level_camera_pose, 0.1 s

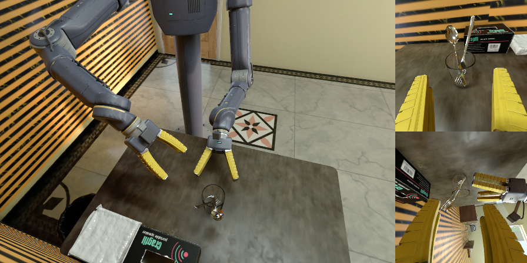R -98 536 337, 61 75 -26, 54 -16 83, 80. L 39 655 343, -16 34 -93, -99 0 16, 110. Camera 742, -3 75 66, 100 4 0
R476634334561575474554484583080 L510664336484534407401500516110

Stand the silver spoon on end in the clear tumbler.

L511659342484534407401500517110
